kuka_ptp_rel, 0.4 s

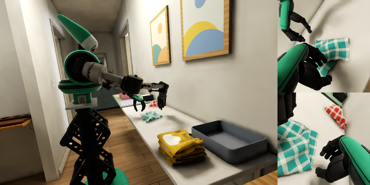R joints 67 22 -75 61 93 -55 -48, 569 -30 83, 1 -1 -100, 26 97 -1, 31, tips 15 24 124, 21 70 126, 4 69 125, -12 69 122, -28 71 109. L joints 46 45 -74 120 27 -62 46, 398 35 76, 0 -1 -100, -85 52 0, 32, tips 15 -23 124, 21 -71 125, 4 -71 125, -12 -71 121, -28 -73 110. Torso joints 329. Base. Camera 91 -1040 408, 28 95 -16, 95 -30 -9

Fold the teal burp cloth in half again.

R: PTP_REL {A1 1.37, A2 -1.50, A3 0.87, A4 -3.66, A5 1.18, A6 -1.70, A7 -2.16}
L: PTP_REL {A1 -2.23, A2 -13.57, A3 -2.59, A4 -7.28, A5 -10.83, A6 -7.85, A7 10.47}
L: GRIP(32.6)
SET_torso({t1 -0.9})
